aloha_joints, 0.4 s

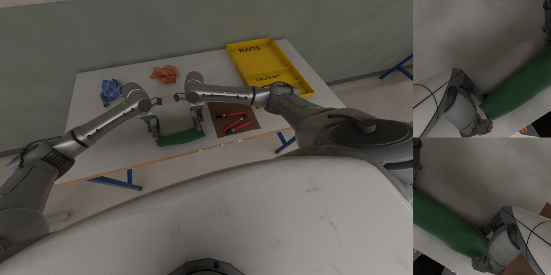R joints 45 34 -61 105 70 -97 76, 467 -88 834, -78 6 -62, 62 -4 -79, 24, tips 14 22 134, 17 79 135, 7 47 80, -11 43 71. L joints 45 35 -60 102 69 -99 64, 482 120 833, -78 6 -62, -62 4 78, 24, tips 14 -22 134, 16 -78 135, 7 -47 80, -11 -43 72. Torso joints 785. Base. Camera 115 -19 1462, 41 -14 -90, -31 -95 0
[0.787, 0.612, -1.042, 1.789, 1.207, -1.725, 1.123, 0.23, 0.014, -0.022, 0.134, 0.016, -0.078, 0.135, 0.007, -0.047, 0.080, -0.011, -0.043, 0.072, 0.781, 0.596, -1.057, 1.835, 1.214, -1.694, 1.320, 0.23, 0.014, 0.022, 0.134, 0.017, 0.079, 0.135, 0.007, 0.047, 0.080, -0.011, 0.043, 0.071, 0.785, 0.000, 0.000, 0.000]

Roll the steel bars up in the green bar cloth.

[0.786, 0.619, -1.038, 1.806, 1.213, -1.734, 1.134, 0.25, 0.014, -0.022, 0.134, 0.016, -0.082, 0.135, 0.007, -0.047, 0.080, -0.011, -0.043, 0.072, 0.781, 0.599, -1.053, 1.851, 1.220, -1.703, 1.333, 0.25, 0.014, 0.022, 0.134, 0.016, 0.084, 0.136, 0.007, 0.047, 0.079, -0.011, 0.044, 0.070, 0.785, 0.000, 0.000, 0.000]
